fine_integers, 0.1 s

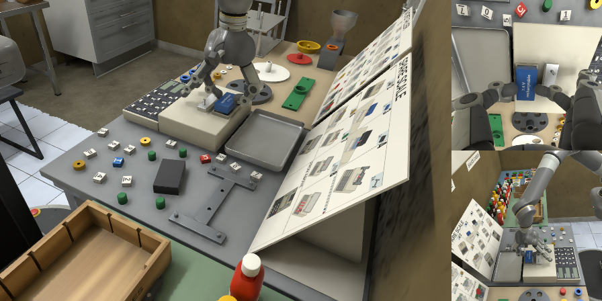R 536 420 92, 0 0 -100, -100 -6 0, 30, tips 0 -29 158, 30 107 171, 0 24 160, -30 107 171. Camera 847 -178 470, -35 69 -63, 86 50 7
53612,42044,9222,-22853,21499,10,2963,0,-2853,15825,3034,10705,17095,0,2440,16018,-3034,10706,17094

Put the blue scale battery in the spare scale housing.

53610,42055,8801,-22852,21497,8,1521,0,-2228,15553,3034,10895,16958,0,1483,15594,-3034,10895,16958
